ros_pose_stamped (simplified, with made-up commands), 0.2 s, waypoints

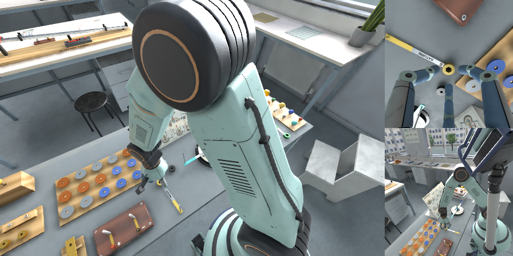R 322 142 895, 0 0 -100, 99 10 0, 43, tips 0 -30 147, 26 15 147, -25 15 147. Base. Camera 34 168 1540, 52 -35 -78, -55 -84 0
pose: {position: {x: 0.3215, y: 0.1423, z: 0.8946}, orientation: {x: 0.669, y: 0.743, z: 0.000, w: 0.001}}
gripper: {position: 0.0432}
thumb: {thumb_x: 0.0000, thumb_y: -0.0296, thumb_z: 0.1471}
index: {index_x: 0.0259, index_y: 0.0146, index_z: 0.1468}
middle: {middle_x: -0.0255, middle_y: 0.0149, middle_z: 0.1468}
base: {forward: 0.0000, left: 0.0000, turn_left: 0.000}

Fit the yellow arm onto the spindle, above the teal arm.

pose: {position: {x: 0.3215, y: 0.1423, z: 0.8766}, orientation: {x: 0.669, y: 0.743, z: 0.000, w: 0.001}}
gripper: {position: 0.0431}
index: {index_x: 0.0260, index_y: 0.0146, index_z: 0.1468}
middle: {middle_x: -0.0250, middle_y: 0.0141, middle_z: 0.1468}
base: {forward: 0.0001, left: 0.0000, turn_left: 0.000}
